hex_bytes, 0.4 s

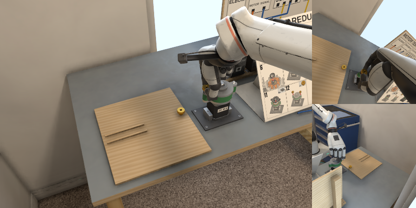R 121 516 612, 0 100 1, -5 -1 100, 5, tips 25 47 153, 25 86 155, 9 62 99, -14 57 89, -30 56 80. Camera 635, -5 67 74, 100 7 0

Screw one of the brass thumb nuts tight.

8017F48037F87F3CFAFFF8008008008008008008018017BD7FC80D7BE7F980E7D0
